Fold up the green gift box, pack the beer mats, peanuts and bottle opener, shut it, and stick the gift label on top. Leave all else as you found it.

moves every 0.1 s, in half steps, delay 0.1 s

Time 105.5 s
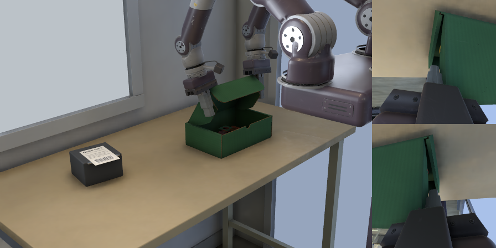C520 R560631654507596473572513568000e582514647 L515631612527596491572487568000e525517587

R529534488518502507500 L512534471507498518500
R530536498524502505500 L502536470507498524500
R528534506528502506500 L494534472506498526500
R518520505518500505500 L493520482505500516500
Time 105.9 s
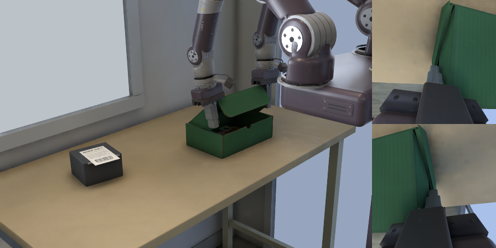C520 R566638651503599486573507568000e582515645 L517638606514599496573493568000e527517587

hold
L500500498500500502500
hold
hold
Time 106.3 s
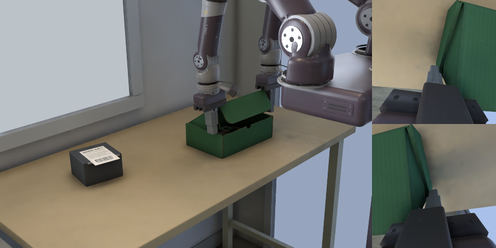C520 R568641652501600494573504568000e581516645 L516641604506600499573496568000e528517586

R506470504506474500500
R507440512510446501500
R507412516512422503500
R503400514514404503540
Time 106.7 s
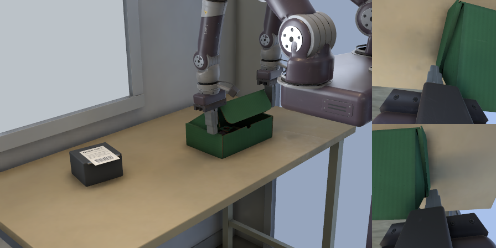C520 R568635654501600497558501581000e584510643 L516641604506600499573497569000e528517586

R488412497516398501540
R467430476516396501540
R445454453516396503540
R432478436516402503540
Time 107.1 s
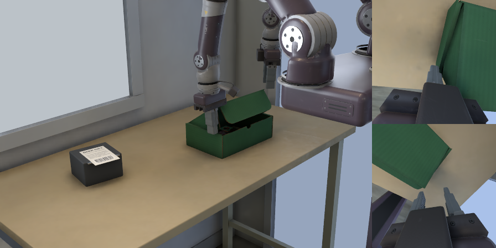C520 R565616653497600508487492599049e591495632 L516641604506600498573497569000e528518586

R428508428512424503516
R430534430508448502500
R443556444504472502500
R462566462
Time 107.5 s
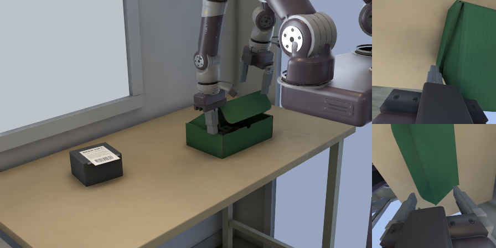C520 R550617639489598513435483574094e584497621 L516641604506600498573497569000e528517587

R483560479
R496542494
R498522504
R493506510500502500482
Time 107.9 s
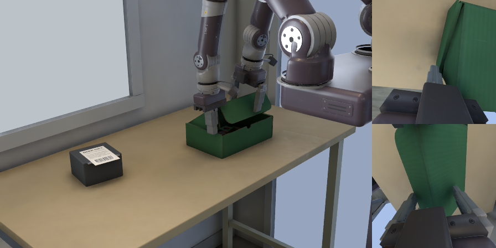C520 R544629634488598513432482571094e577508619 L516641604506600498573497568000e528517587

R489500511
R491502511500500500479
R498510504
R508520494498500500497
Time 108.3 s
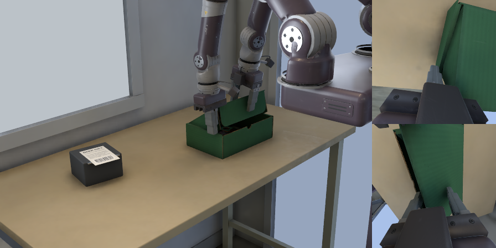C520 R542630637488598513432482572060e575509621 L516641604506600498573497569000e528518587

R511526491496500498500 L502498500
R513526489494500494503 L500496500
R515526489492500492500 L492490492
R517528487489500489510 L483482481
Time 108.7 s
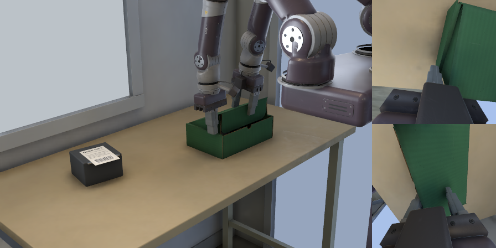C520 R543634635489599511432485572061e573512621 L516641604506600498573497569000e528517587

R517528485489500489500 L476472472
R517528485489500489508 L470462468500500502530
R515524489491500489500 L464448460502500504500
R511520491492500492504 L459438453502500508500
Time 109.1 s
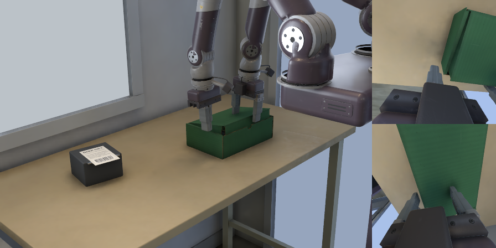C520 R546640633496600504431494572079e569515624 L511635599506600499573497569009e526513581

R508516494 L463440456502500508500
R504514498 L472452466500500506500
R504508498498502498500 L485474481
R504500498 L496490494
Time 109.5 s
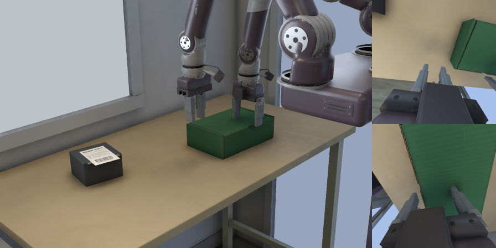C520 R547643632499600501431499573084e567519625 L503623590501600501573499568030e526503571

R504482498 L502498500500500502500
R504462500498504500460 L502498502500500502500
R503444510500524500460
R503440520500548500460 L504498498
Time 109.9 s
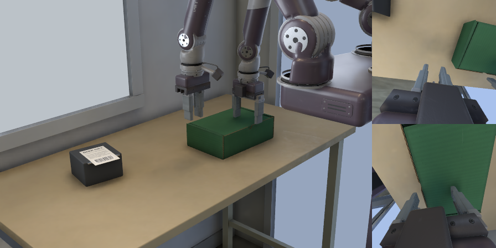C520 R547639632500600500433500574069e569515624 L502622590500600500573500569030e527502570

R500452532500574500460
R500470540498590500471
R499480542498598500500
R499480542500600500500
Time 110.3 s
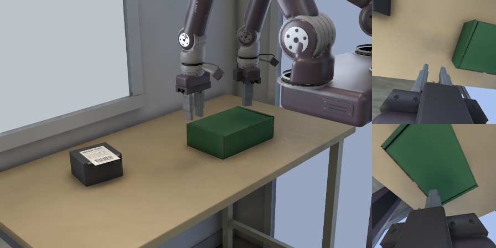C520 R547629638500600500477500597000e574508627 L502622589500600500573500569030e527502570

R500480540500598500500
R500480540500596500500
R502484534500582500500
R500488526500564500500
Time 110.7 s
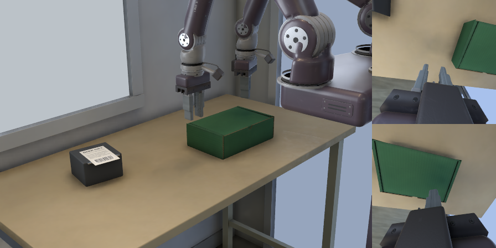C520 R546625647500600500549500587000e577507632 L502622589500600500573500569030e527502570

R501492514500536500500
hold
hold
hold
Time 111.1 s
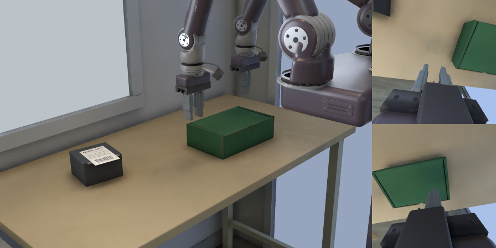C520 R546624651500600500573500568000e579506633 L502622589500600500573500569030e527502570

L498500500
L482504499502494506500
L452510493505484514500
L419516487511472521500
